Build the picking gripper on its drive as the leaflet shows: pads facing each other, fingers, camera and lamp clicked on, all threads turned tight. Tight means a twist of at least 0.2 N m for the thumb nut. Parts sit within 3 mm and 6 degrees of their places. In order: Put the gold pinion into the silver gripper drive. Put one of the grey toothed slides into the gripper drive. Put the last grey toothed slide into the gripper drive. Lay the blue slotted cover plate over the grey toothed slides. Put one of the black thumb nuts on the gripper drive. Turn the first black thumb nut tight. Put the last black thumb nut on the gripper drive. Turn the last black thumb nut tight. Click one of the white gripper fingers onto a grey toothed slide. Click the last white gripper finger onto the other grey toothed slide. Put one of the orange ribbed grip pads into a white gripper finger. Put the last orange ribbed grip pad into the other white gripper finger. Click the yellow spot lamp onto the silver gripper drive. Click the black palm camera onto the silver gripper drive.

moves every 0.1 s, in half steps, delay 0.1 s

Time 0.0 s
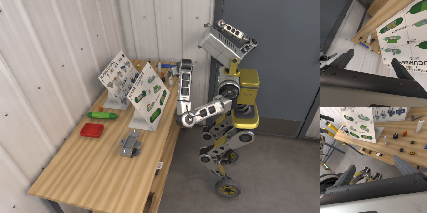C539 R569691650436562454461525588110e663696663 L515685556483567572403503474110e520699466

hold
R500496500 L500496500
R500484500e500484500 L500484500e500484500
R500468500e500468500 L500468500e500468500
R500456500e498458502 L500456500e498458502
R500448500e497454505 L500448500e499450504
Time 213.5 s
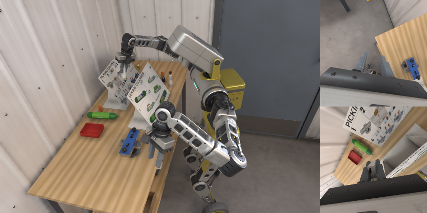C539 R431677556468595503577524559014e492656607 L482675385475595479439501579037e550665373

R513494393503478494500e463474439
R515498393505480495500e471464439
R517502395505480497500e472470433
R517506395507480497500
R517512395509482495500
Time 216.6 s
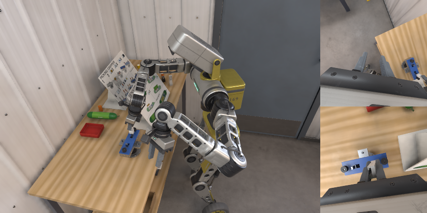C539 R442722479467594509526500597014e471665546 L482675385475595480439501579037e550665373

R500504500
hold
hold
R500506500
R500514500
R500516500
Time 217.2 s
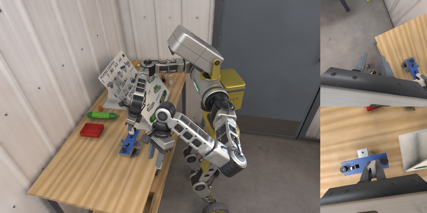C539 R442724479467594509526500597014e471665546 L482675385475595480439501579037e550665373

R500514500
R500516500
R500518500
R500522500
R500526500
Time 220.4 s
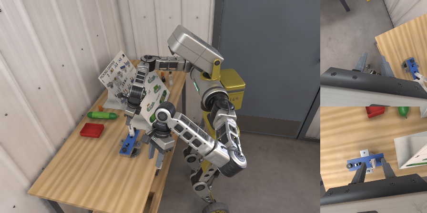C539 R444707483467594508525500597044e472656552 L482676385475595480439501579037e550665373

R546472590500502500500
R548482595e511484593
R545488596500504498500e517490596
R543490598498506498500e525494597
R541490600
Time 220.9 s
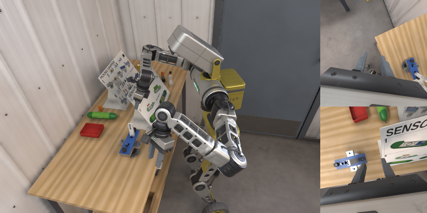C539 R456700508467594508528501596044e476652578 L482675385475595480439501579037e551665373

R537492601500506498500
R532494604500508498500
R526496605498508498500
R519496606499510496500
R515498608498512498500
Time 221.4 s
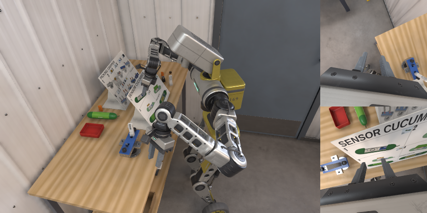C539 R465698537469595509534503594044e491656606 L482676385475595480439501579037e550665373

R515498608496512497500
R518498606496512497500
R520498604498516498500
R524500603498518498500
R528502604498518500500
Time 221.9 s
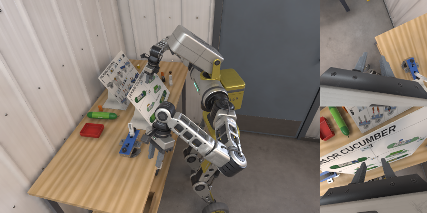C539 R470697566472595509546505589044e518665626 L482676385475595480439501579037e550665373

R532502604500520500500
R536504603502522498500
R539508601502524498500
R543512600502526498500e593536501
R547516597504526499500e590530494
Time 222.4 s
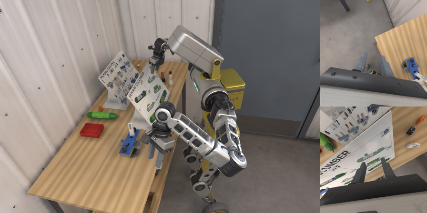C539 R480699595475596515563505578044e547674631 L482676385475595480439501579037e550665373

R548524593504528499500e599510489
R552528591505530497500e602488484
R553532589505530497500e599482477
R553538585506530499500
R552550581506532501500
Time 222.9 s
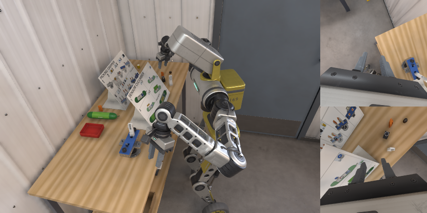C539 R493705618482596523580501560044e569674627 L482676385475595480439501579037e550665373

R549562573504532501500
R540572555504530501500e544506477
R531578537506528501500e523512485
R515562519504518503500e513506492
R503538505e500500498
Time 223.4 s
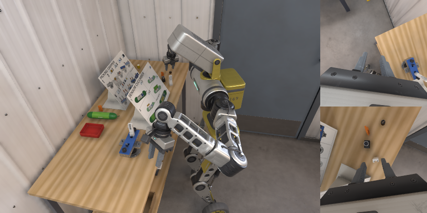C539 R506725636489594532595500533044e584675620 L482676385475595480439501579037e551665373

R500518500502502500500e496498501
Re496500501
R500502500500500500500
hold
R500500500
hold
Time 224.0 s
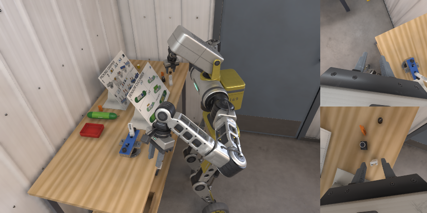C539 R506729636489594533595500531044e584674620 L482675385475595480439501579037e550665373

hold
R496514499500498500500
R494530501500496500500
R496548501
R498560500e495508503
R500562500e493514503
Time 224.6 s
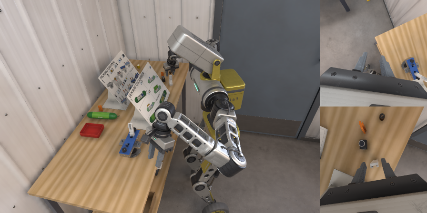C539 R505739636489594533594500533044e582675621 L482675385475595480439501579037e550665373

R500558500
R500546498
R500530498
R500514500
hold
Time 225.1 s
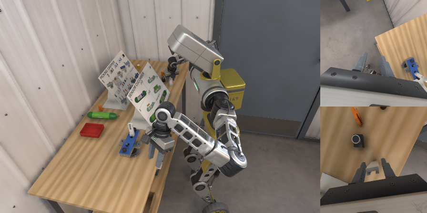C539 R505749636489594533594500533044e580676622 L482676385475595480439501579037e551665373

R500500500
hold
R500500500500500500460
R500500500500500500460
R500500500500500500467
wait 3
R500484500
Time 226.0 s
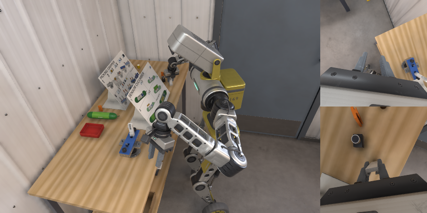C539 R505750636489594533594500533024e580676622 L482675385475595480439501579037e551665373

R500464500498496500500
R499436496497486495500e513490494
R495414491497476491500e511490496
R491402482495470491500e500484500
R484400471495468491500e485484508
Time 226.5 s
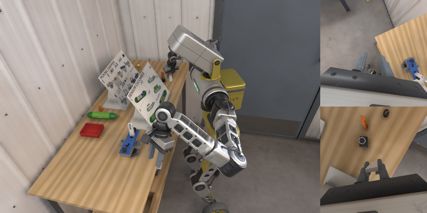C539 R504733635488595529589497545024e582673621 L482676385475595480439501579037e550665373

R474406457495466491500e473494516
R466414444495466491500e453498525
R460426431497466493500
R456438420497466495500
R453450412498466498500
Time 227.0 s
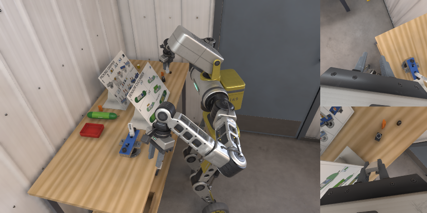C539 R497711623487597522572494569024e573672626 L482676385475595479439501579037e550665373

R452460409498466500500
R452466405498466502500
R453470403495466503500
R455472402497466504500
R457472400497466506500
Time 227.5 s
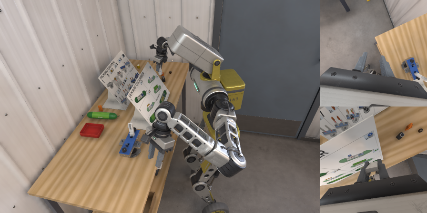C539 R484700597480597515546495588024e548670631 L482675385475595479439501579037e550665373

R460474398497464506500
R462478397497464506500e397486475
R466480395495466505500e400478466
R468480394495466503500e405478463
R475486393497464504500e405482450
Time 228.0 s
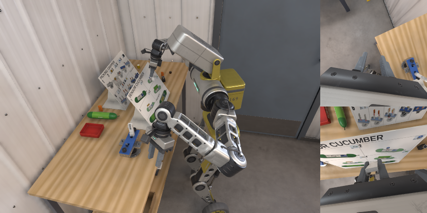C539 R472692566472596504511499599024e512665623 L482675385475595479439501579037e550665373

R481492392498464502500
R485500390496466499500
R485504390498466500500
R479502391498464500500
R473500392498464500500
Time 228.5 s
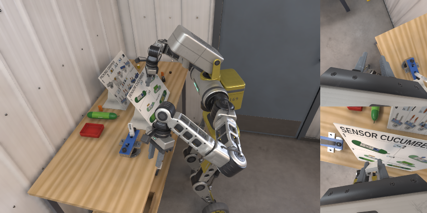C539 R467691535472596493477501597024e488663604 L482675385475595479439501579037e550665373

R468500396500466498500
R464498397500466498500
R462496397500464498500
R461498399500464498500
R460500398498464498500
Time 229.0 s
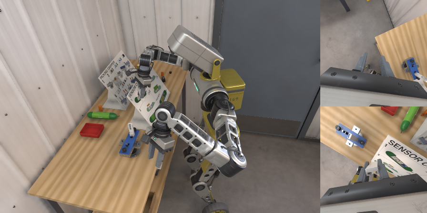C539 R458691506479597485446501584024e475661579 L482675385475595479439501579037e550665373

R457504400498464500500
R457508400496464501500
R459512400496464501500
R459522402496466501500
R459532404493466503500
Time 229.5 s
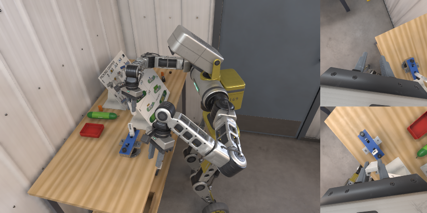C539 R448693480486597478423503563024e471662559 L482675385475595479439501579037e550665373

R461548413493464505500
R463564425493464507500
R472578445492466509500
R483584467492470509500
R490566488495482507500
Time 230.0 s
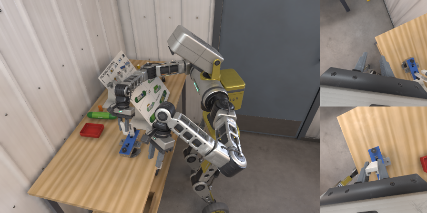C539 R439708458491595470406502534024e472669539 L482676385475595479439501579037e550665373

R494542501
R497520504
R500510502
hold
hold
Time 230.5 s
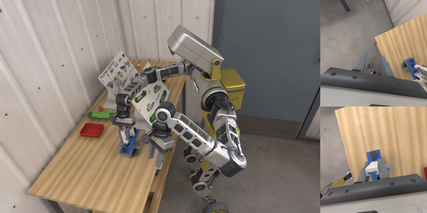C539 R438719456491594467404500526024e472676540 L482676385475595480439501579037e550665373

hold
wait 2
R500506500500498500500
R500510500
R500512500
R500512500
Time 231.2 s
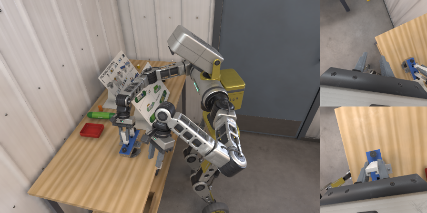C539 R438720456491594467403500526024e473676540 L482676385475595480439501579037e550665373

R500514500
R500514500
hold
hold
hold
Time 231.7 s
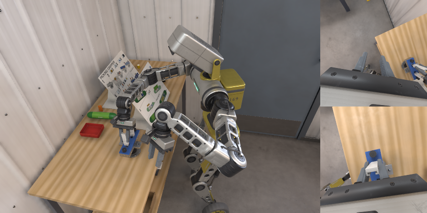C539 R438723456491594467403500526024e473678540 L482676385475595480439501579037e550665373

R500508500
R500514500
R500516500
R500514500
R500516500
R500518500
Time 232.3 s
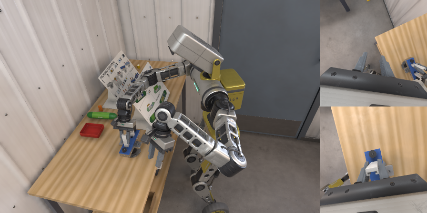C539 R438726456491594467403500526024e473679540 L482676385475595480439501579037e550665373

R500522500
R500526500
R498526500
hold
R498520500
R498514500
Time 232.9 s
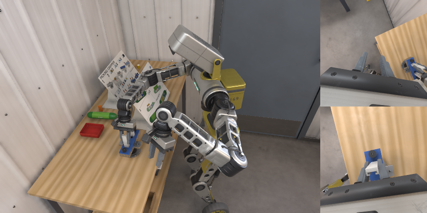C539 R438727456491594466403500526024e473680540 L483675385474594479439501579037e550665373

R500508500
R500504500
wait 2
R500500500
R500496500
R500494500
hold
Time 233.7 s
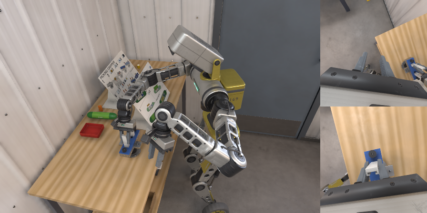C539 R438727456491594467403500526024e473680540 L482676385475595480439501579037e550665373

hold
R500496500500500500524
hold
hold
hold
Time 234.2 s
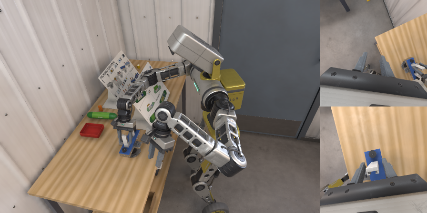C539 R438726456491594467403500526048e473679540 L482675385475595480439501579037e550665373

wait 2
R500486500
R500468500
R500448500
R500436500
R499436506500506498500
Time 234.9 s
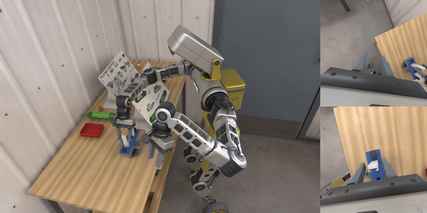C539 R438719456491594467403500526048e472676540 L482676385475595480439501579037e550665373

R496444514501512494500
R491460531502522490500
R486474550502530488500
R484484560502534486500
R482488562502536488500
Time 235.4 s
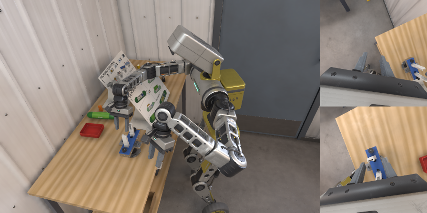C539 R435705465492595469410507544048e471669546 L482676385475595480439501579037e550665373

R482492562504536490500
R484494562504534490500
R484496564504536490500
R484496564503536492500
R484496564503536494500
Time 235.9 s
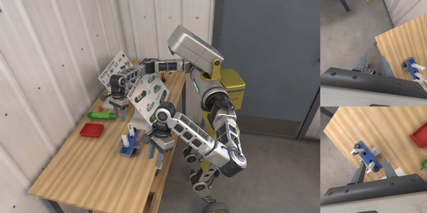C539 R431703482491596475432513572048e470668558 L482676385475595480439501579037e550665373

R484498564503536496500
R483498566504536499500
R483500566504538501500
R485500567502538500500
R485500567500536502500
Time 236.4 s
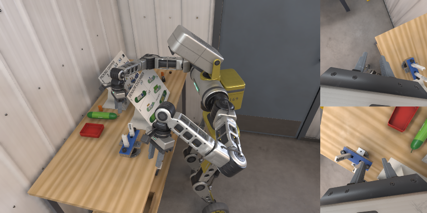C539 R427703499485597481458512590048e471667569 L482676385475595480439501579037e550665373

R485500567499536504500
R487500567499536504500
R489500567499536504500
R489502567499536504500
R491502567499536504500
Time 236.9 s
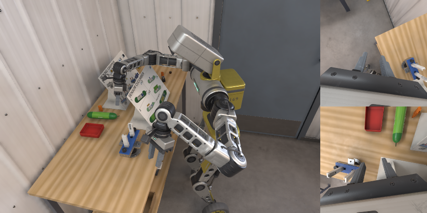C539 R423703517476596486492512599048e475668583 L482676385475595480439501579037e550665373

R493502570497536504500
R495504570497536506500
R495504572497538506500
R499504573495538503500
R501504573495536503500
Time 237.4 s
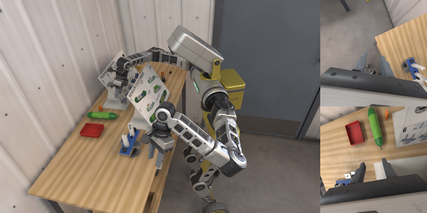C539 R421704539468595495530516594048e483669598 L482676385475595480439501579037e550665373

R502504573495536503500
R504506576493536503500
R506508576494536501500
R508508576494536499500
R510508577494536499500
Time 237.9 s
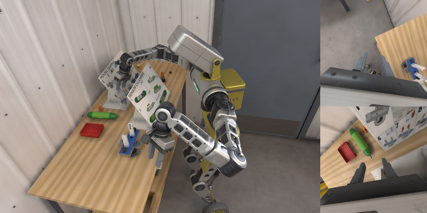C539 R422705560465594501560522577048e492671610 L482675385475595480439501579037e550665373

R512510577492536497500
R512510577493536495500e533496532
R514510577495536495500
R514508577495536493500
R516510579493536491500
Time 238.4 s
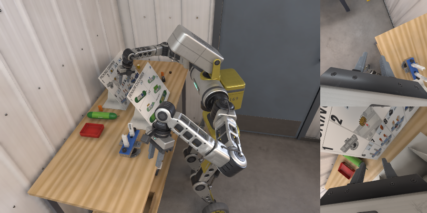C539 R425708579469595506581524553048e500671616 L482675385475595480439501579037e550665373

R516510579493534491500
R518510578496534489500
R520510576496536489500
R522512576496536489500
R524512577498534488500
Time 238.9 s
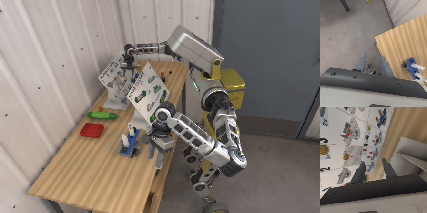C539 R430710601480598509596517521048e507672621 L482676385475595480439501579037e551665373

R528512577498534488500
R532514576498534486500
R535514574500534486500
R539514571500534486500
R545516572502536486500
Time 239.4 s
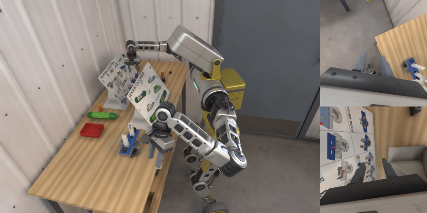C539 R438714622496599511599505488048e511672623 L482675385475595480439501579037e551665373

R549518571502534486500
R554518565504534488500
R561518564506534489500
R565520563506534489500
R567522559506536489500
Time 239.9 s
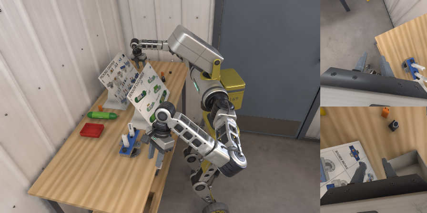C539 R455720643514598512588494453048e519672627 L482676385475595480439501579037e551665373

R570524558508536489500
R574524556509534491500
R576528555511534494500
R579530551511534496500
R577534549513534496500
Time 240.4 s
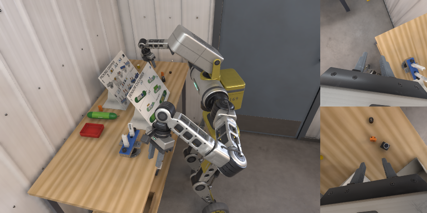C539 R475727659526596513566493425048e531671630 L482675385475595480439501579037e551665373

R572542544512532498500
R559548536512530500500
R535542520508520499500
R511532506
R500518500
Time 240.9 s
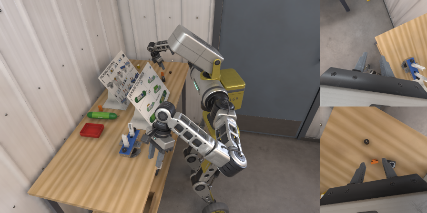C539 R490737668531594515546499411048e538669631 L482675385475595480439501579037e550665373

R498506500
R500502500
hold
hold
R498510500502500502500
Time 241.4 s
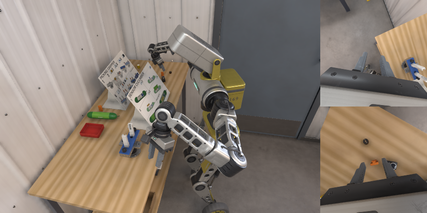C539 R490740668531594515546499411048e537670631 L482676385475595480439501579037e550665373

R498520500502498502500
R498534500
R496546499500498500500
R498548500
R500542500
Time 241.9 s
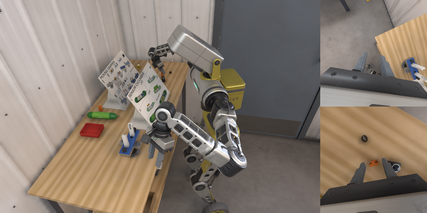C539 R490749668530594516547500412048e535671631 L482676385475595480439501579037e550665373

R500532500
R500520502
R500510500
hold
hold
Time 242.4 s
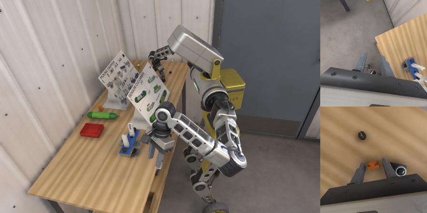C539 R490755668530594516547500412048e532673630 L482675385475595480439501579037e550665373

hold
R500500500500500500460
R500500500500500500460
R500500500500500500460
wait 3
R500484500
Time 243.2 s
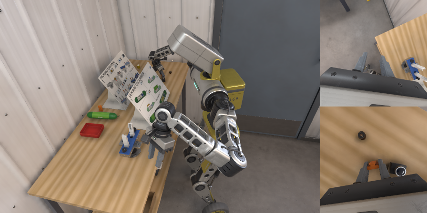C539 R490755668530594516547501412027e532673630 L482676385475595480439501579037e550665373

R496468497498496500500
R478452486494484501500
R455442475490474500500
R439442464488468500500
R432446457488466502500
